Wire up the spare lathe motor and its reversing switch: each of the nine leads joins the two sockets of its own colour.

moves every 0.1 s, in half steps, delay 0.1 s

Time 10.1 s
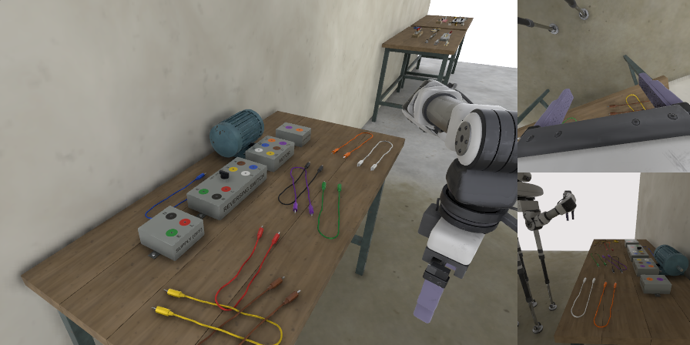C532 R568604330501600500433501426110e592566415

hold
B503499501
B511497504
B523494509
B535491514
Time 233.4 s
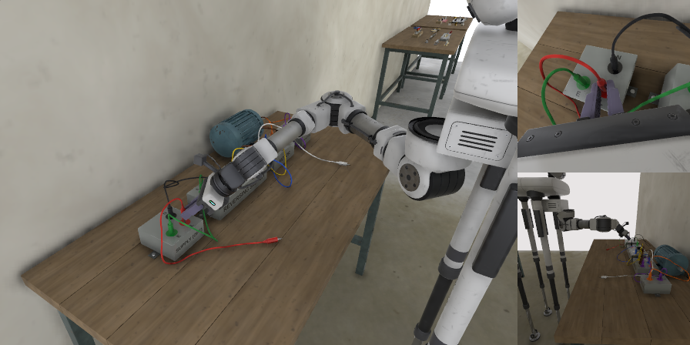C532 R455647426426568499501502600012e561595491

R500520500
R500524500
R498528501
R498532501e498510501
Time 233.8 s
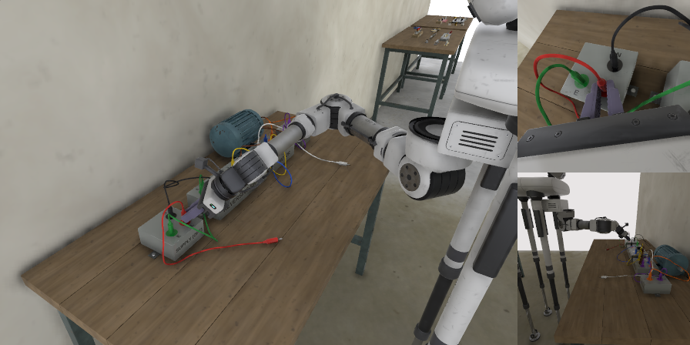C532 R455649426425567499501502600012e561598491

R498536501
R500532500
R500530500
R500520500
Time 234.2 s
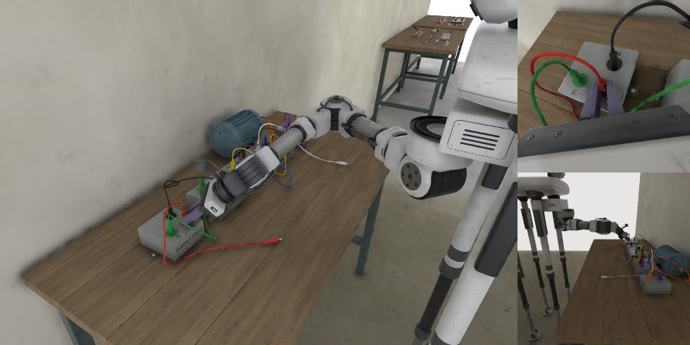C532 R455651426424565500501501600012e561599491

R500508500
R500500500
R500494500
R500492500
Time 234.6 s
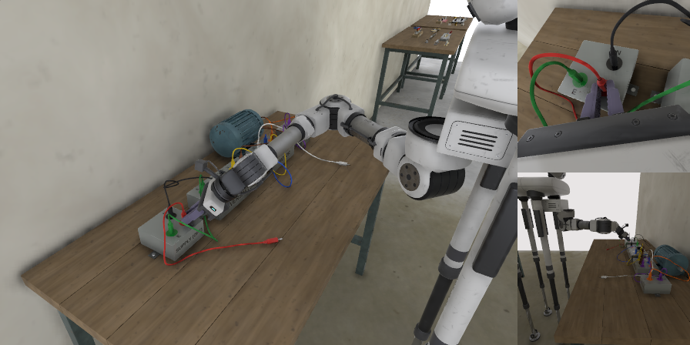C532 R455651426426567499501502600012e560598491

hold
hold
R500498500500500500500
hold
hold
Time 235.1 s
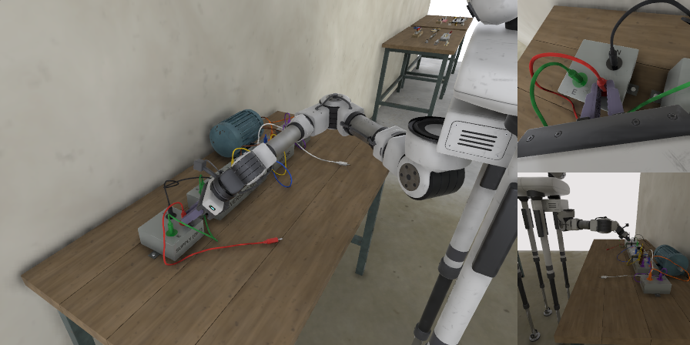C532 R455651426427569499501502600012e560597491

hold
R500500500500500500500
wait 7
R500500500500500500512
hold
hold
hold
R502498499
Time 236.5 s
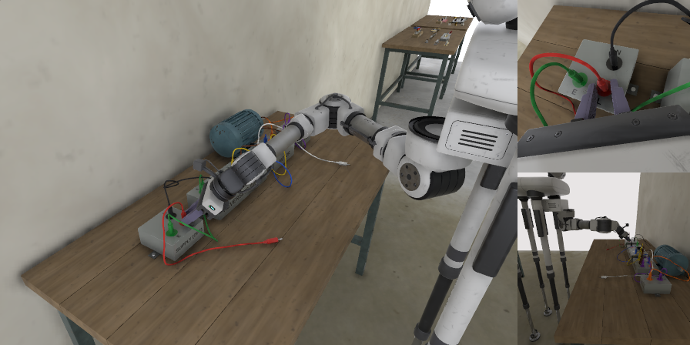C532 R455651426427569499501502600024e560597491

R512488500499500503500
R526476501
R537468500500500500500
R538466499502498495500
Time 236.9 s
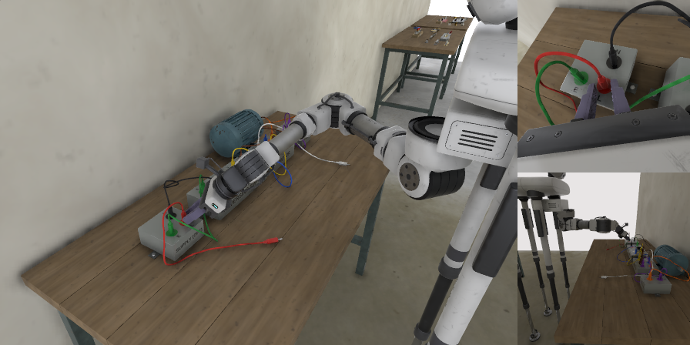C532 R457648426427568499501502600024e562596492

R538470499501496486500
R540474498500494475500
R546478497500492468500e511430491
R551480497503490464506
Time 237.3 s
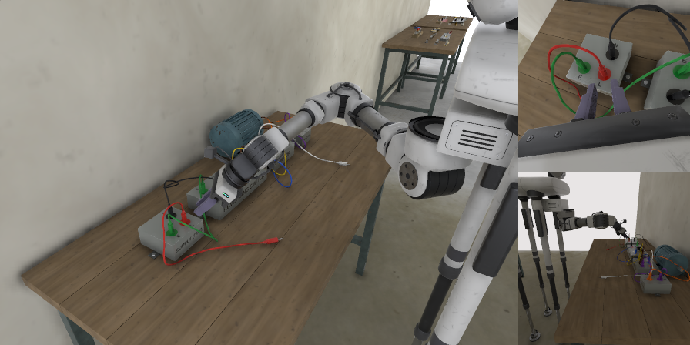C532 R465642426433574498499502600024e567588493

R553484496502490462500
R553490493502492462500
R556498494502492462500
R556502494503490464500
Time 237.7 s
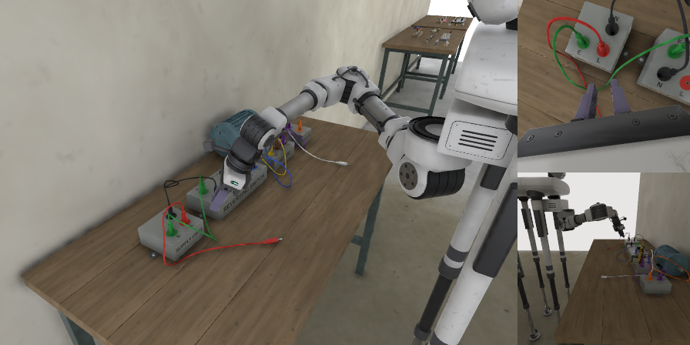C532 R476639425455589496493501600024e568576490

R554506495505490463500
R554510495505492463500
R553514493505492463500
R553518493506492462500
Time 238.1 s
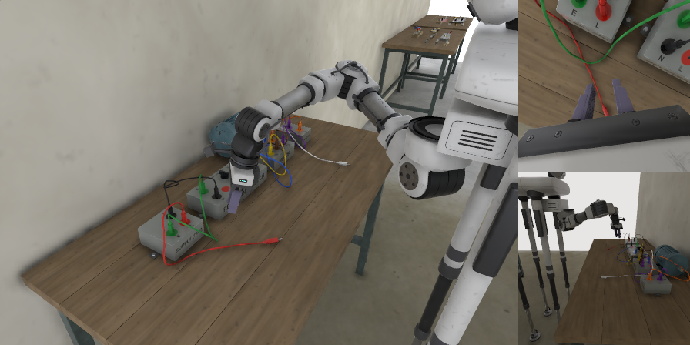C532 R488639424479598496487501599030e566573488

R552520494506490462500
R550522495507490464500
R550526495507492464500
R547530494507492464500
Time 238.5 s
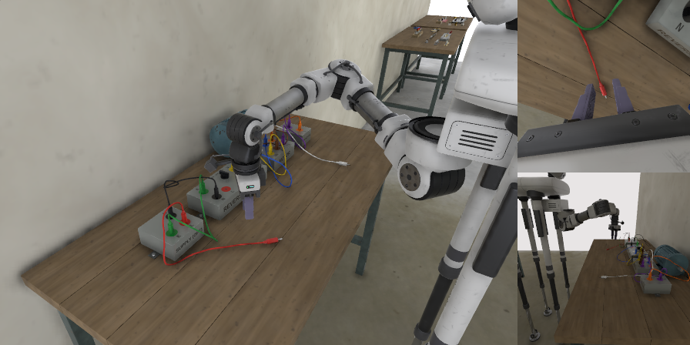C532 R499643423506600500480501598030e560572485

R543536494510492465500
R539540496510492465500
R532542496508492466500
R524544498509492467500
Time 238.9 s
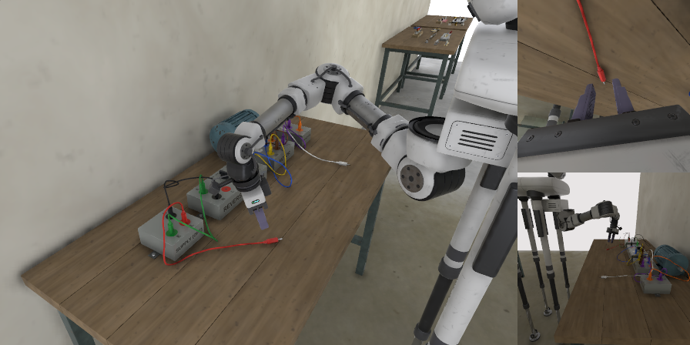C532 R508650422531595508475500597030e551574481

R515542498507494476500
R508536498504496486500
R504520500502498495500
hold
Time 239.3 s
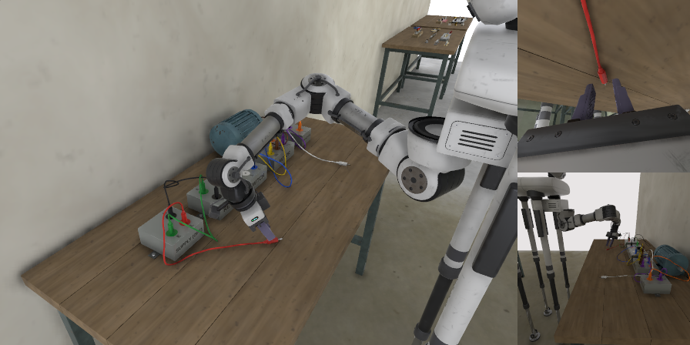C532 R512659422547587514471501596030e543580477

R500500500
hold
R500502500500500500491
R504510500502502499500
R508518502502504499500
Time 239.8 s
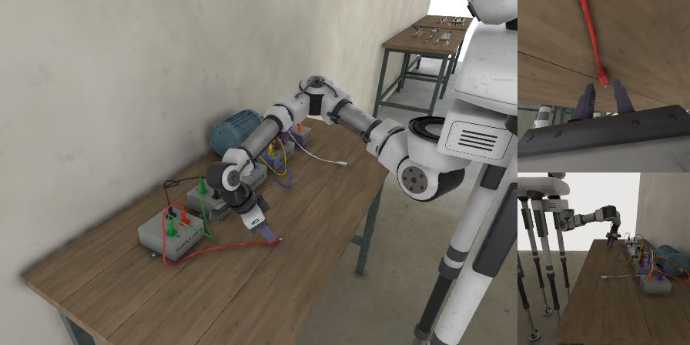C532 R512660422547587514471500596030e542581477

R508522502
R505522502500502500500
R503516501
R500510500
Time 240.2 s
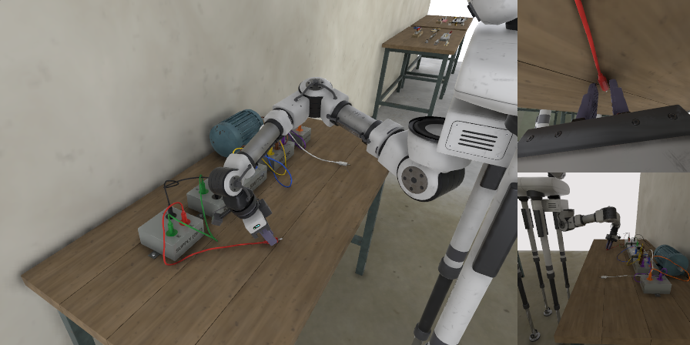C532 R513664422548587514473500596021e542583478

hold
R500502500
R500500500500500500479
hold
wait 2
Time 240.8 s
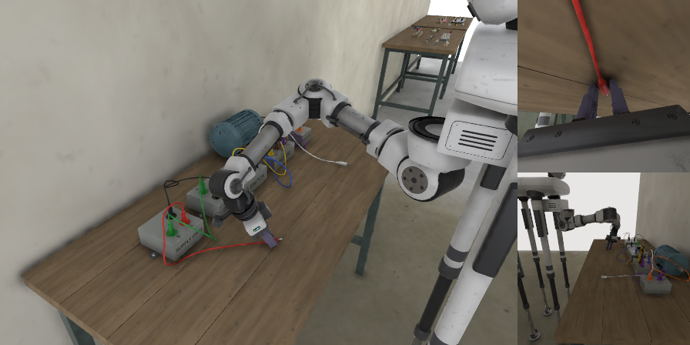C532 R513665422548587514473500596021e542583478

hold
hold
R500498500
R499482503
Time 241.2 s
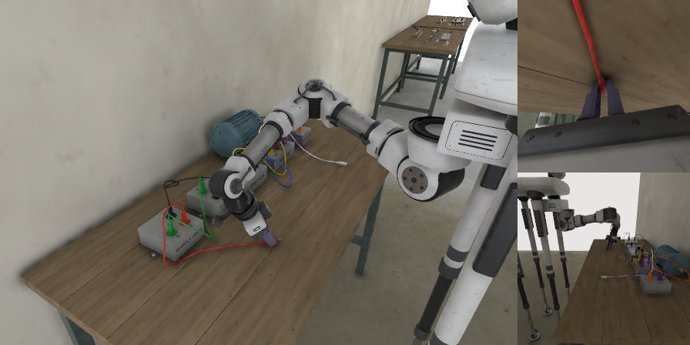C532 R513665422548587514473500596012e542583478

R497464506498502501500
R493454508498506508500
R491452512495510516500
R486450517494512526500
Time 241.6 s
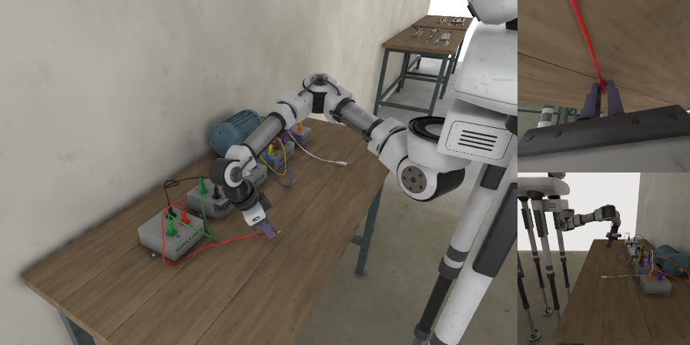C532 R512658423545589512475500597012e545580479

R482446521494516531500
R480446525493518533500
R477446529495518532500e571490533
R476448532496518534500e567512534
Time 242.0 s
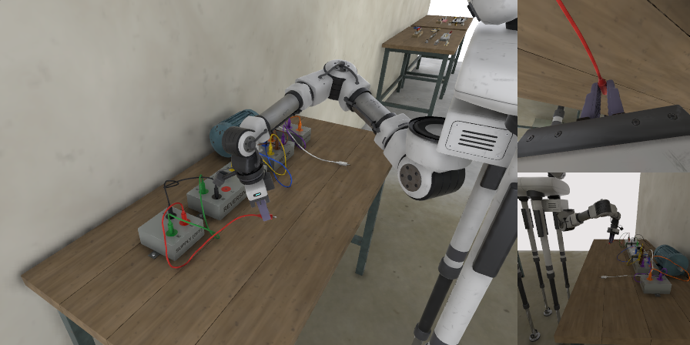C532 R508647428525597503487500599012e558572485

R475450532496518534500e567510529
R475452532499518535500e566492520
R473452533501518534500e561486514
R473452533501516534500
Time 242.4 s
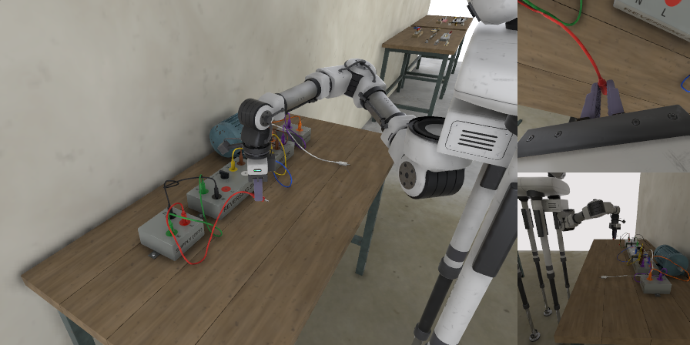C532 R503636435501600500500500600012e572573491

R472454536501516534500
R470456537503518535500
R469458538505518534500
R467460539505518534500
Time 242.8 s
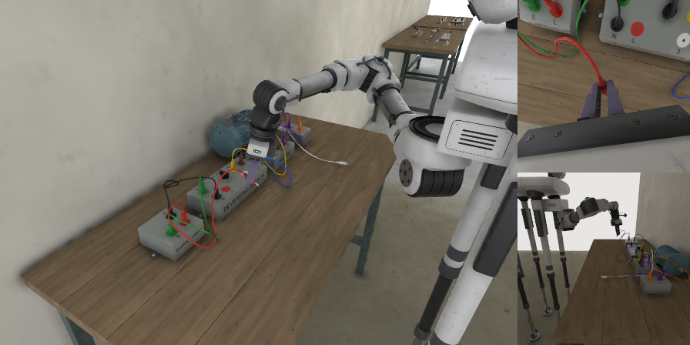C532 R497627442476597503512500599012e584570493

R468462541505518534500
R466466542508518535500
R464470546510518534500
R462480547510518534500
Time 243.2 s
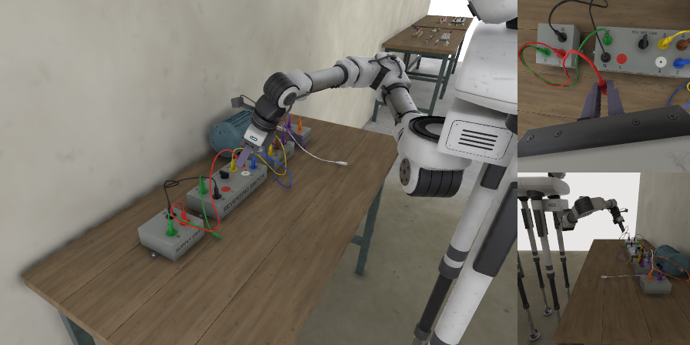C532 R490620451455588512525500597012e592569493

R461490549510518534500
R462508547511518533500
R466524542513518532500
R473542533513518532500
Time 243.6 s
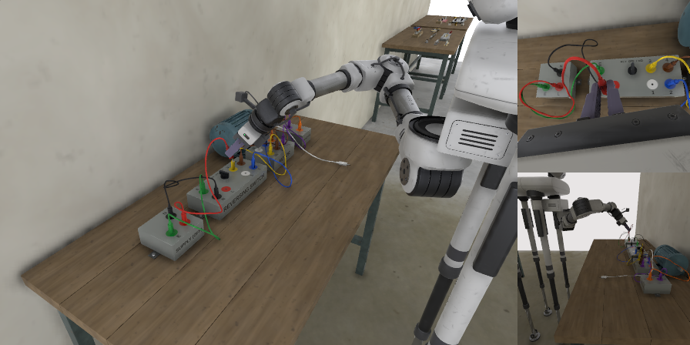C532 R482619460438574525537500593012e595571494

R480552525513518532500
R486556517515516531500
R491554509516514528500e471554509
R494554506511510519500e473540506
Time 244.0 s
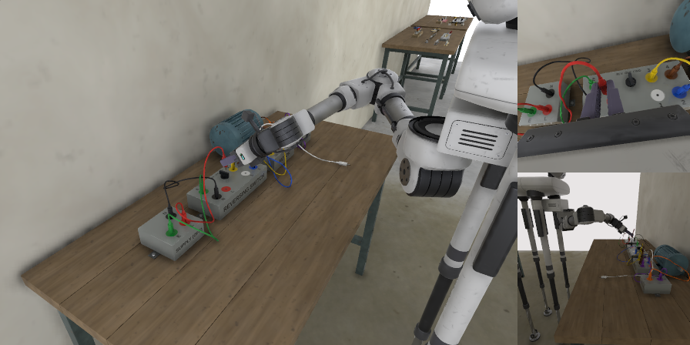C532 R478630465427557539547500588012e592581497

R496556505506506510500e477538504
R497554504e487538505
R499546503e489534501
R501528502e499520503
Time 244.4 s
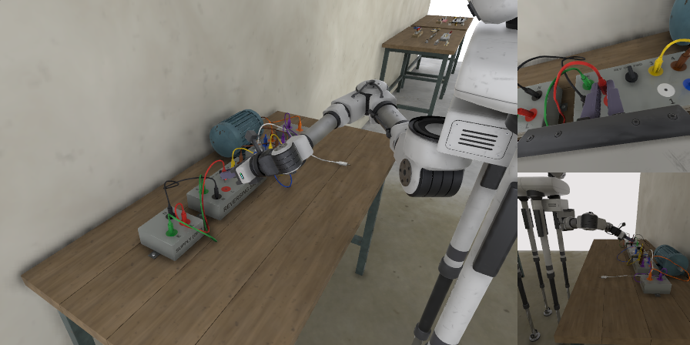C532 R477641466425550544551500586012e588589498

Re500506500
hold
hold
R501504502
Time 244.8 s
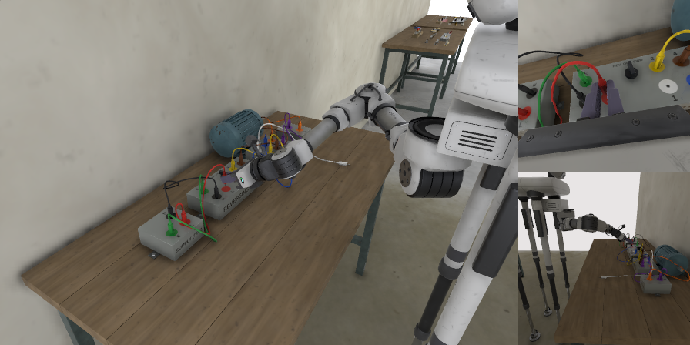C532 R478644466425550544551500586012e588592498

R502508503501500502500
R502510503
R501512502
R500512500
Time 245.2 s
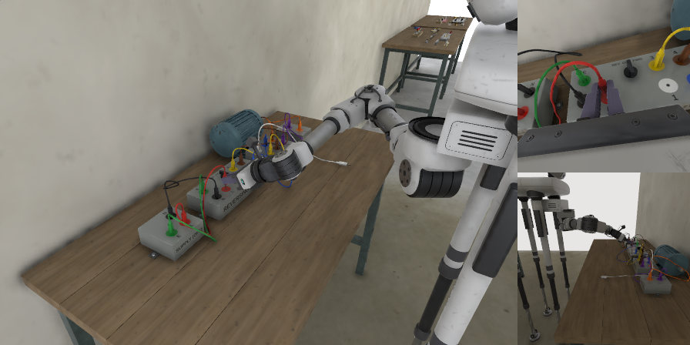C532 R478645466425549544550500586012e588593498

R500512500
R500514500
R500520500
R500524500
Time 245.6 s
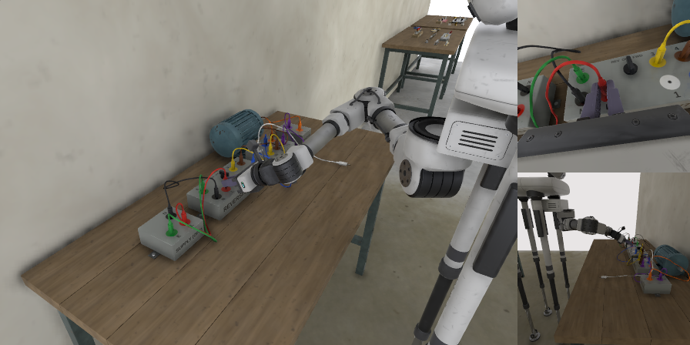C532 R478648466425549544550500586012e588595498

R499530498e487502498
R495538491e454426487
R496534493e425352464
R496534497e437374462
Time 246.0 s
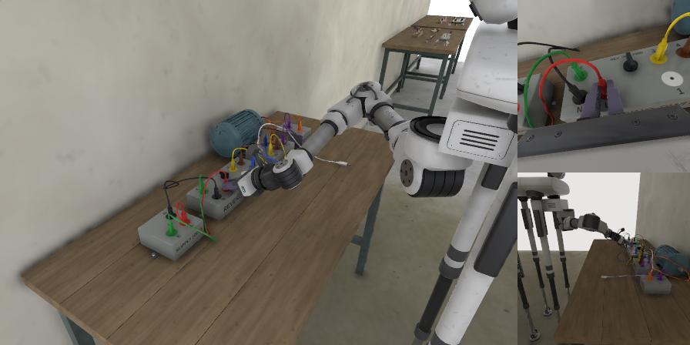C532 R478650466424546546551500586012e585591497

Re469446478
R499524498
R498514497e509504504
R498506497e513510507
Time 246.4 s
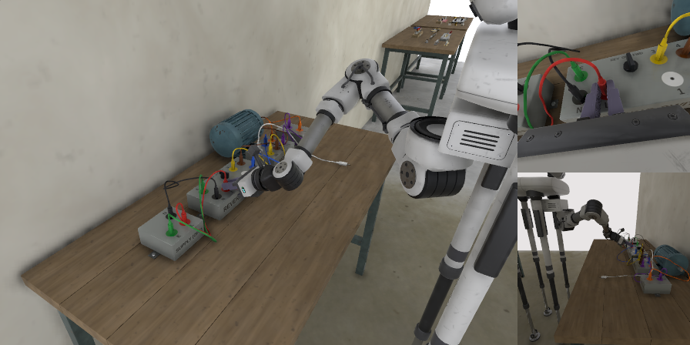C532 R478650467424546546551500586012e577574492

R498498497e513510507
R498496497
hold
hold
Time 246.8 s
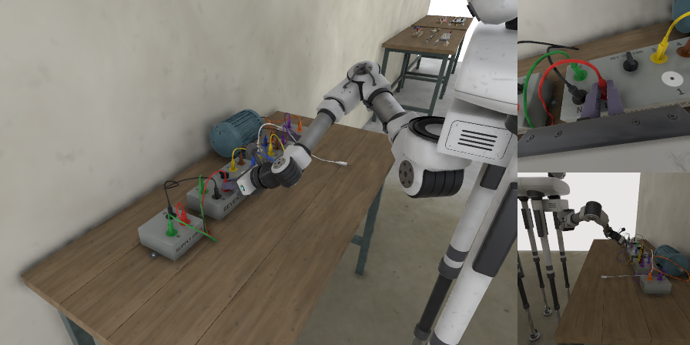C532 R478650467425550545551500586012e580575493

R500500500500500500500
hold
hold
hold
R500500500500500500512
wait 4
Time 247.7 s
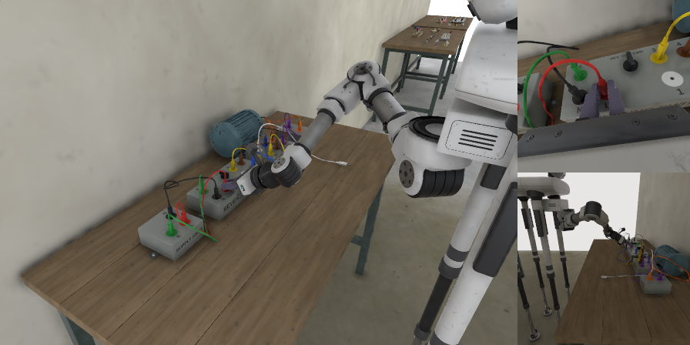C532 R478650467425550545551500586022e580575493

hold
R503498498
R516488489e521510509
R531478482e537518514
R546474484497498499500e547500506
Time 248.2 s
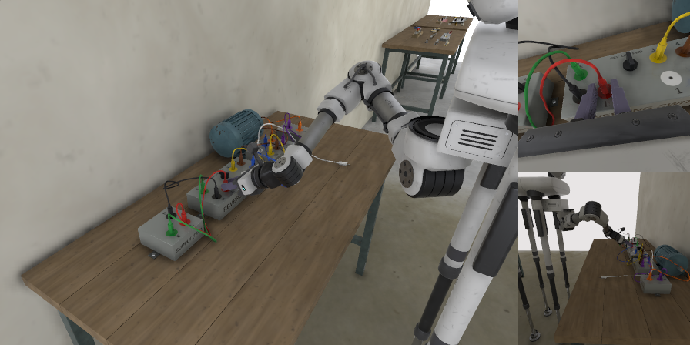C532 R479649466425549545551500586024e581576494

R554472490496498493500e562488504
R565474505490498483500e591488502
R575478520484498472500e615494497
R581484535481498467500e628494491
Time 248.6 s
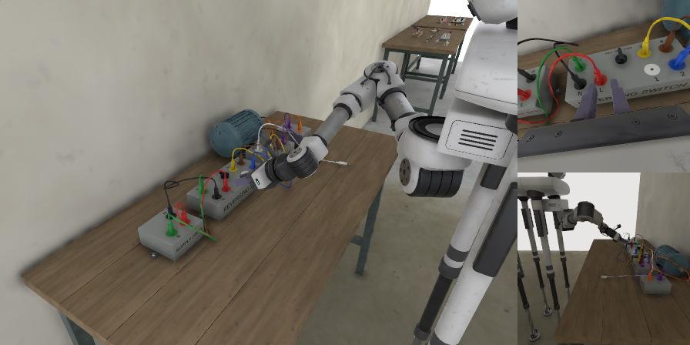C532 R490643464428555542550500586024e595575495

R582488541480496465506e623498482
R582494548480496465500e611504477
R580496549480496465500e595492472
R578500550480496465500e576480469
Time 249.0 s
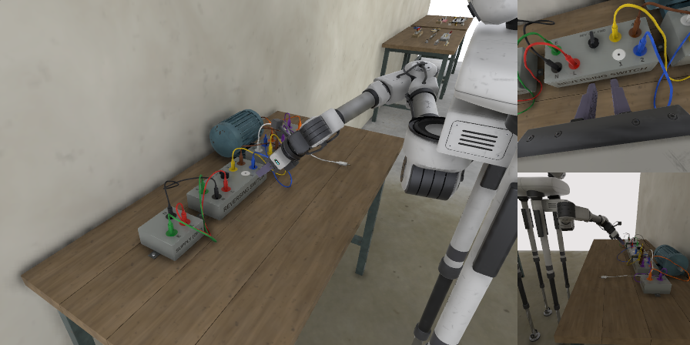C532 R507640472443576532549500587024e620575492

R578500553480496465500e560498476
R577504556480496463500e545518486
R577506556480496463500e534516490
R577508556482496464500
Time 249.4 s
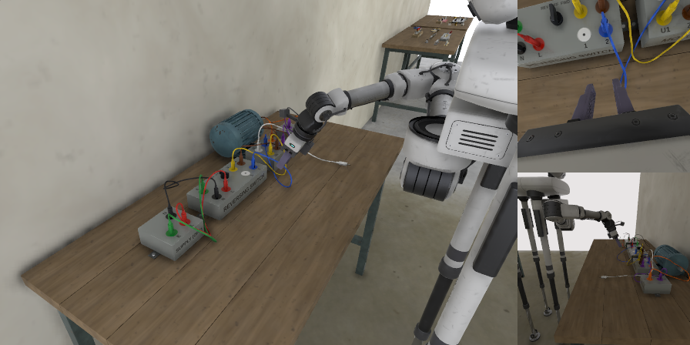C532 R523640483463591519546501589030e634575487

R576508554482496464500
R575508557481498462500
R573510558481498462500
R573512558484496463500
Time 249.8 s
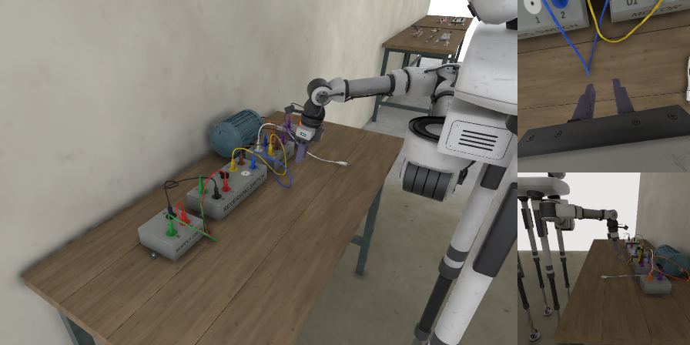C532 R539641495487599505545501590030e637574485

R573514558484496463500
R572514559484496463500
R572516559482496464500
R572520559484496463500
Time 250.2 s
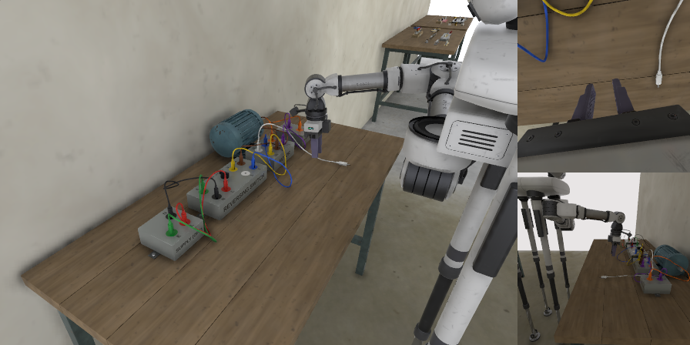C532 R554644507513599493542501591030e633573487

R571522557484498463500
R568526556487498464500e457504517
R566532557487496464500e453510519
R561536551486496467500
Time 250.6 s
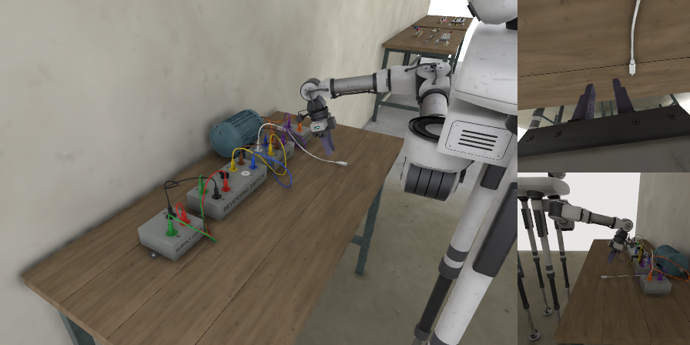C532 R569648519538591482541501591030e626574490

R551542542488496470500
R534544529492498477500e459522516
R519538517497498486500e464504509
R506522506499498494500e477496504
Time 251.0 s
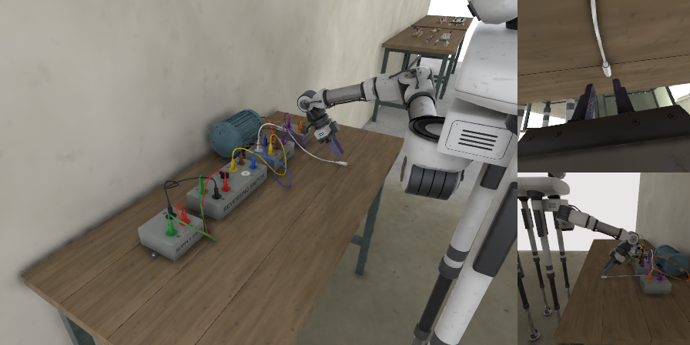C532 R580656528557579475539501592030e617579494

Re494498501
hold
hold
R507510501500502500491
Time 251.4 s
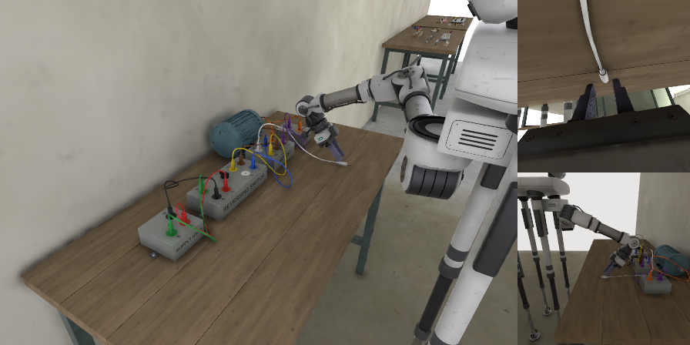C532 R581659529559577475538500592030e614579495

R515518498502502499500
R515524498
R506522499
R500518500
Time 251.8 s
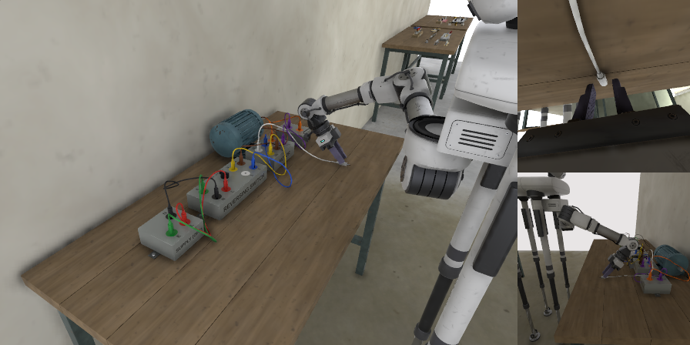C532 R583662529559577475539500592022e615580495

R500510500
R500504500
hold
R500500500500500500479
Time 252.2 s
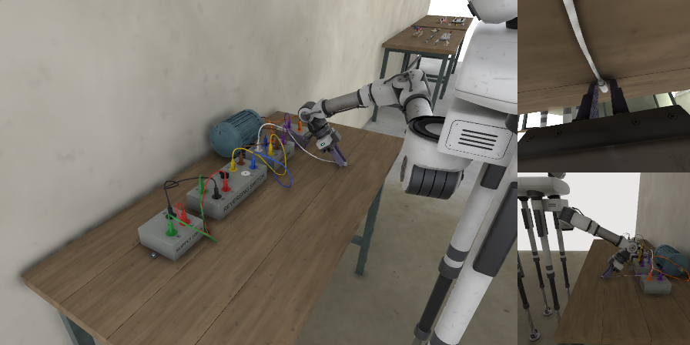C532 R583665529559577475539500592021e615581495

hold
hold
hold
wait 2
R500496500
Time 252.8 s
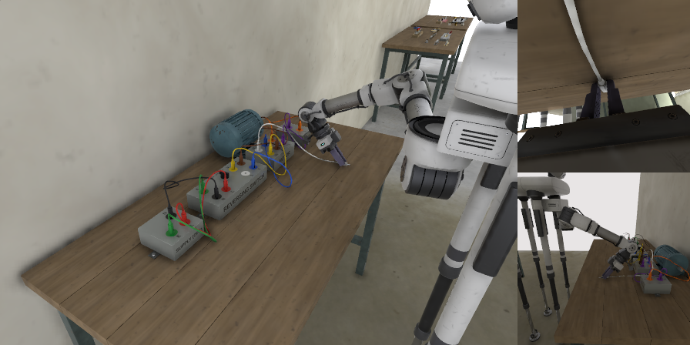C532 R583665529559577475539500592013e615581495

R498472501501500502500
R495446503502502503500
R490420510504506511500
R484406516508508518500
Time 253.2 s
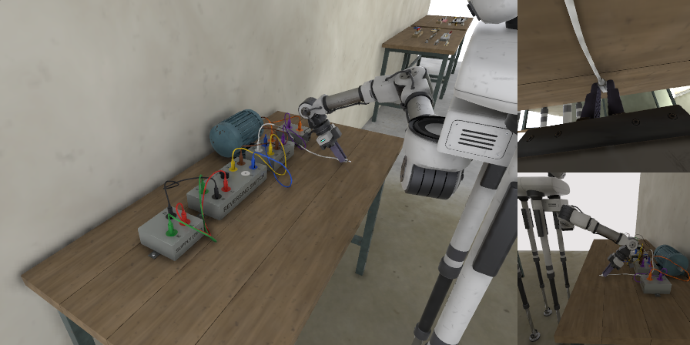C532 R583659529558578476539499592012e616578494

R478400522510510522500
R471400526510512522500
R465400527511512524500e509478483
R463400528513510523500e512494489
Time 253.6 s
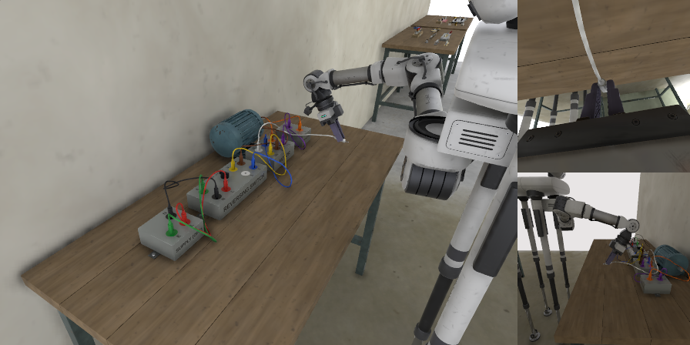C532 R578639533545587477546500589012e620568490

R465400527513510523500e510500494
R464398525513512523500e503492496
R465400524514512522500e495488496
R463400523514512522500e489488497
